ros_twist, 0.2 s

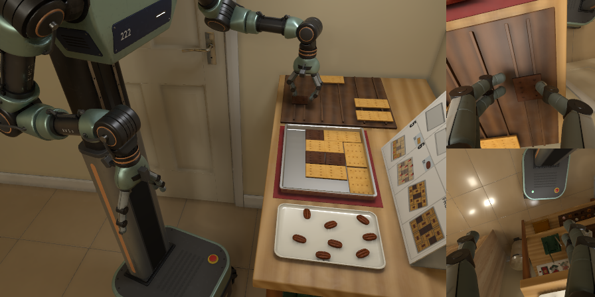R 202 -240 98, 0 0 -100, 0 100 0, 126, tips 0 -75 146, 12 74 147, -12 74 147. L 404 467 65, 0 0 -100, -100 -3 0, 46, tips 0 32 145, 12 -31 146, -12 -31 146. Base. Camera 673 -659 728, -38 68 -62, 90 44 -6

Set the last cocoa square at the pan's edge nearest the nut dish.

right_twist: {linear: {x: -0.001, y: 0.002, z: 0.001}, angular: {x: 0.00, y: 0.00, z: 0.00}}
right_gripper: {position: 0.126}
right_thumb: {thumb_x: 0.000, thumb_y: 0.000, thumb_z: 0.000}
right_index: {index_x: 0.000, index_y: 0.000, index_z: 0.000}
right_middle: {middle_x: 0.000, middle_y: 0.000, middle_z: 0.000}
left_twist: {linear: {x: -0.072, y: 0.134, z: -0.010}, angular: {x: -0.01, y: 0.00, z: 0.65}}
left_gripper: {position: 0.046}
left_thumb: {thumb_x: 0.000, thumb_y: 0.000, thumb_z: 0.000}
left_index: {index_x: 0.000, index_y: 0.000, index_z: 0.000}
left_middle: {middle_x: 0.000, middle_y: 0.000, middle_z: 0.000}
cmd_vel: {linear: {x: 0.000, y: 0.000}, angular: {z: 0.00}}
